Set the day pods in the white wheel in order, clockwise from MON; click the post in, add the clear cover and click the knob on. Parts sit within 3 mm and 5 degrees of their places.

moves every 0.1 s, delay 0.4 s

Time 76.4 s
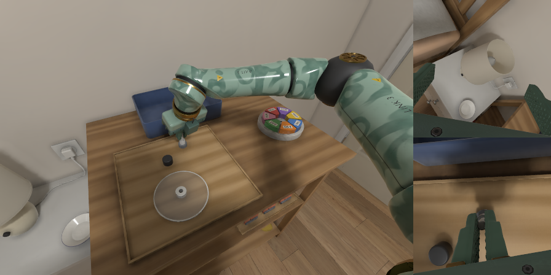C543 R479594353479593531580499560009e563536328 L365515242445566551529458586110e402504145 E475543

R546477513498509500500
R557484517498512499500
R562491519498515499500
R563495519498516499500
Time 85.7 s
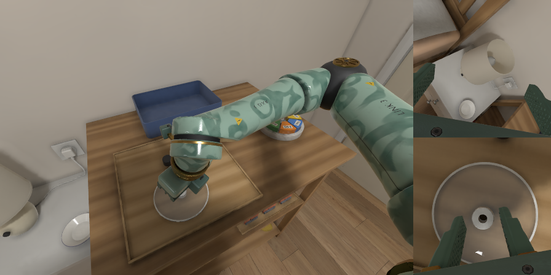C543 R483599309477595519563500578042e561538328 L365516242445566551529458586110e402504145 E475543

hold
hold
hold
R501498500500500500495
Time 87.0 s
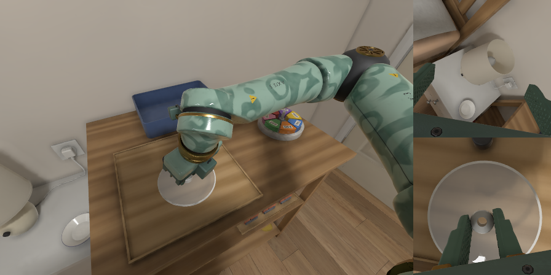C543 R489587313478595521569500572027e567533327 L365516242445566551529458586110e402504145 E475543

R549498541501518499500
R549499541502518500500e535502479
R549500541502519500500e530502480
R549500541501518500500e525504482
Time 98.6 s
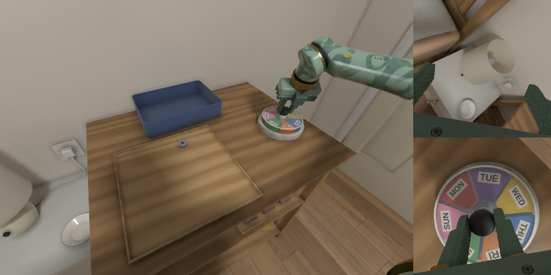C543 R568588380503594534600501491029e612536305 L365515242445566551529458586110e402504145 E475543

R500514500
R500516500
R500502502500500500500
R500502501498500500500
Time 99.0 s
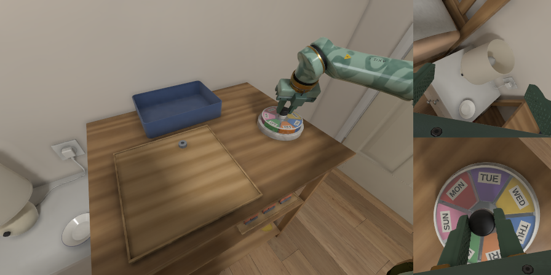C543 R568588380503594535600501491029e612537305 L365516242445566551529458586110e402504146 E475543

hold
hold
hold
hold
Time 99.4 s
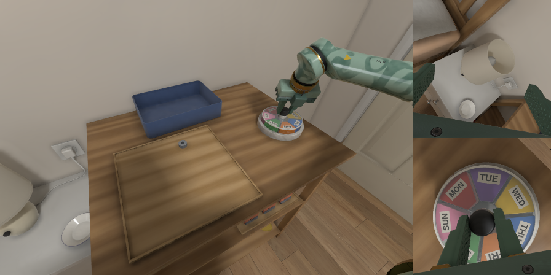C543 R568588380503594535600500491029e612537305 L365516242445566551529458586110e402504146 E475543

R499500500499499501500
R499499500
hold
hold
R499497500
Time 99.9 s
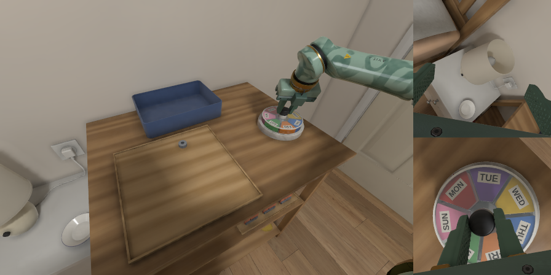C543 R568588380503594534600500491029e612537305 L365515242445566551529458586110e402504146 E475543

R499496500500500500500
hold
hold
hold
R500499499
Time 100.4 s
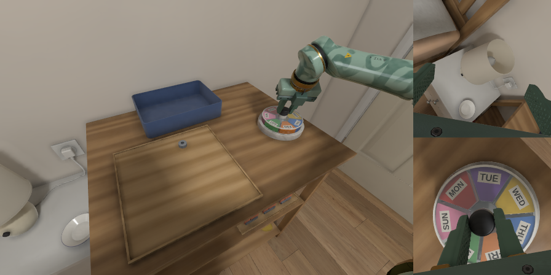C543 R568588379502594533600501492029e612537305 L365515242445566551529458586110e402504145 E475543

hold
hold
hold
R500499499500500500500
hold
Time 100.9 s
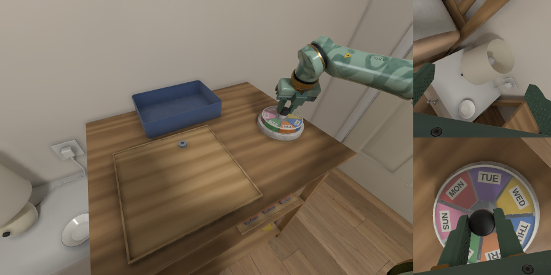C543 R568588380502594533600501491029e612537305 L365515242445566551529458586110e402504145 E475543

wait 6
R500499499500500500520
hold
hold
hold
R500499500
R500489500
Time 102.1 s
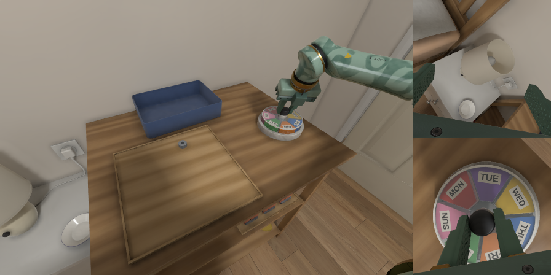C543 R568588380502594534600501492031e612537304 L365515242445566551529458586110e402504145 E475543

R501477500
R507465496500500499500
R515459493500500498500
R523465489501500497500
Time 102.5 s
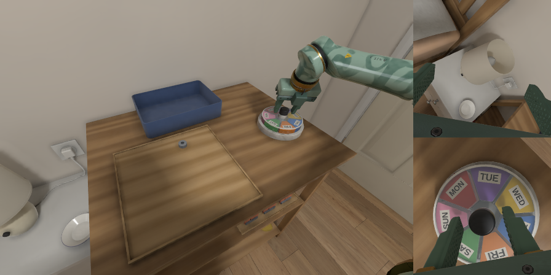C543 R568588379502594534600501491049e612537305 L365515242445566551529458586110e402504145 E475543

R529475486501501497500
R527486487500501498500
R520493490
R510497495500500499500 L500500500
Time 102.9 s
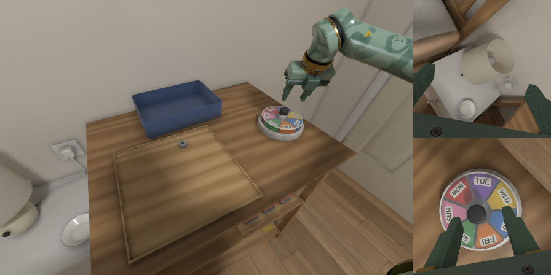C543 R572573378504594534600499492049e613534303 L365515242445566551529458586110e402504145 E475543

R503499498
hold
hold
hold
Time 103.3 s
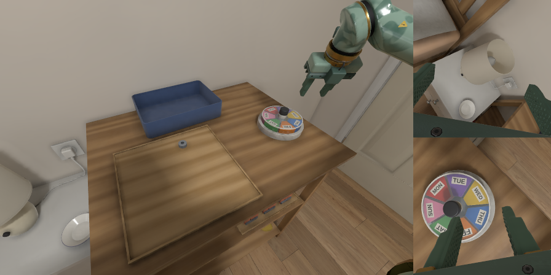C543 R582567373506594535600497491049e619534297 L365515242445566551529458586110e402504145 E475543

hold
hold
hold
hold
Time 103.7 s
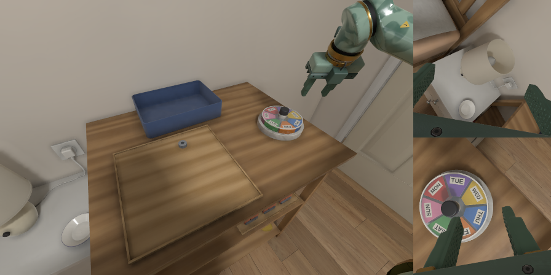C543 R582567373507593535600496491049e619534296 L365515242445566551529458586110e402504145 E475543

hold
hold
hold
hold
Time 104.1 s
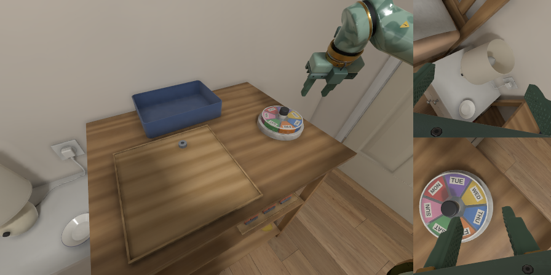C543 R582567373507593535599496491049e619534296 L365515242445566551529458586110e402504145 E475543

done
